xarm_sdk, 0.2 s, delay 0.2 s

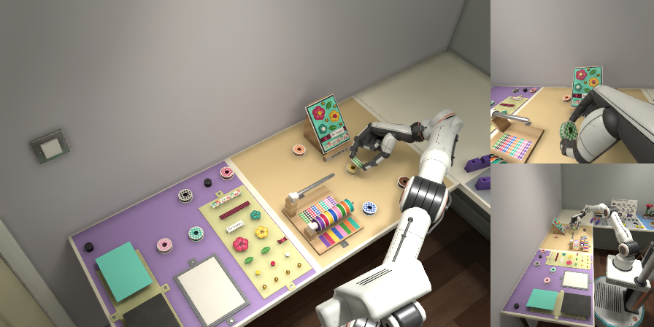R 595 -348 887, -9 69 -72, 99 14 1, 25, tips 21 34 176, 21 96 178, 9 64 89, -14 60 79, -31 60 72. Base. Camera -205 461 2147, 58 -27 -77, -43 -90 0
arm.set_servo_cartesian([594.6, -348.2, 887.0, 179.4, -44.2, 98.6])
arm.set_gripper_position(158)
arm.move_thumb(21.2, 33.8, 176.3)
arm.move_index(21.3, 96.5, 177.7)
arm.move_middle(9.5, 64.3, 88.6)
arm.move_ring(-14.0, 60.0, 79.5)
arm.move_little(-31.1, 59.9, 72.3)
base.move(0.0, 0.0, 0.0)

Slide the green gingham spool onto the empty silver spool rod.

arm.set_servo_cartesian([581.6, -293.6, 896.0, 179.6, -62.0, 98.3])
arm.set_gripper_position(64)
arm.move_thumb(21.9, 43.8, 174.5)
arm.move_index(22.3, 87.7, 175.8)
arm.move_middle(9.5, 64.4, 88.5)
arm.move_ring(-14.2, 60.4, 79.0)
arm.move_little(-30.6, 59.8, 72.3)
base.move(0.0, -0.1, 0.0)
